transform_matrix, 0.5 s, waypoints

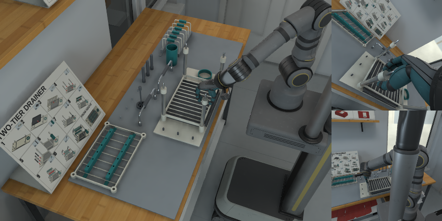R 350 226 199, -2 0 -100, 98 -17 -2, 30, tips 13 18 104, 20 60 105, 5 61 105. Base. Camera 158 1127 1141, 25 -63 -74, -93 -36 0
matrix: 0.172 0.985 -0.015 0.350 0.985 -0.172 -0.001 0.226 -0.003 -0.015 -1.000 0.199; gripper: 0.030; thumb: 0.013 0.018 0.104; index: 0.020 0.060 0.105; middle: 0.005 0.061 0.105
base: 0.000 0.000 0.000

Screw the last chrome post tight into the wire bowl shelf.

matrix: -0.685 0.729 -0.004 0.350 0.729 0.685 0.004 0.225 0.006 0.000 -1.000 0.200; thumb: 0.013 0.017 0.104
